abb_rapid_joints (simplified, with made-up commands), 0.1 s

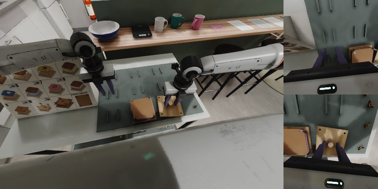R joints 94 55 -113 126 -100 73 80, 351 -217 51, 0 0 -100, -14 -99 0, 45. L joints 90 31 -96 100 -91 84 69, 453 113 102, 0 0 -100, 0 -100 0, 38. Torso joints 372. Base. Head -10 57. Camera 138 -13 528, 53 -10 -84, -18 -98 0
T_ROB_R: MoveAbsJ [93.8,54.5,-112.8,125.7,-100.0,72.9,80.0], v10, fine, tool0;
T_ROB_R: g_MoveTo 45.3;
T_ROB_L: MoveAbsJ [89.6,31.1,-96.0,99.6,-91.2,83.7,68.7], v10, fine, tool0;
T_ROB_L: g_MoveTo 38.3;
Set_torso [372.5];
Set_base [0.0,0.0,0.0];
Set_head [-10.5,57.4];

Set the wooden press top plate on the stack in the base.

T_ROB_R: MoveAbsJ [92.9,54.3,-113.1,125.4,-101.0,72.2,80.2], v50, fine, tool0;
Set_base [-0.1,0.0,0.0];
Set_head [-10.4,57.3];
